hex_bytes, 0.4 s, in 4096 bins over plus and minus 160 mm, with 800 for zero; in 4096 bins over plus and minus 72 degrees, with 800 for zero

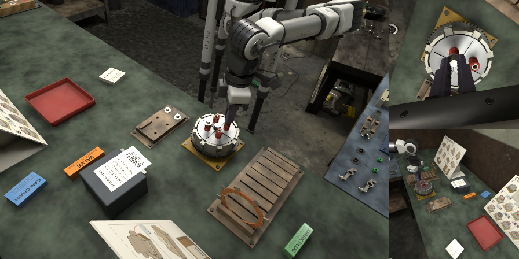R 128 484 492, 0 100 0, 3 0 -100, 11. Base. Camera 610, 5 74 67, 100 -7 0

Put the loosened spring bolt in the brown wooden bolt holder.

6D57947007FE7FEB47FFF800800800
